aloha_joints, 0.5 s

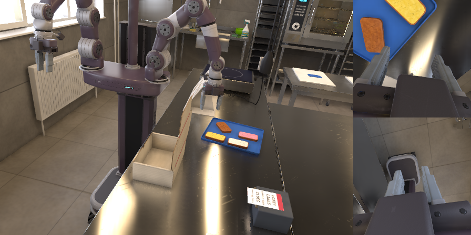R joints 3 1 7 113 0 51 -2, 398 -203 317, 13 0 -99, -1 -100 0, 34. L joints 87 14 21 122 6 23 -69, 83 484 143, 4 -1 -100, 41 -91 3, 76. Torso joints 777. Base. Camera 1320 575 691, -87 -18 -46, -25 96 9
[1.525, 0.252, 0.371, 2.121, 0.110, 0.408, -1.205, 0.81, 0.048, 0.023, 0.122, 1.978, 0.005, 0.888, -0.041, 0.36, 0.777, 0.000, 0.000, 0.000]

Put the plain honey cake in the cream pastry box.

[1.669, 0.552, 0.326, 1.786, -0.006, 0.483, -1.140, 0.81, 0.049, 0.023, 0.122, 1.978, 0.002, 0.887, -0.040, 0.36, 0.777, 0.000, 0.000, 0.000]
